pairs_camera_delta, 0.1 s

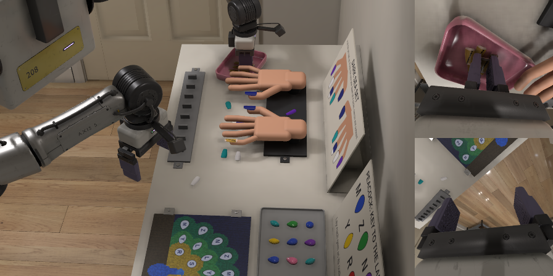R -119 39 1392, 6 74 67, -58 57 -58, 94. L 113 -228 2030, 6 74 67, -10 68 -73, 13. Base. Camera 1232, -6 -74 -67

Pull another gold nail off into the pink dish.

R: position x=+0 y=+0 z=+0 | L: position x=-1 y=+3 z=+2 rotation rx=-0.1 ry=+0.1 rz=+0.0 grip=+15 | base forward=+0 left=+0 turn_left=+0.0
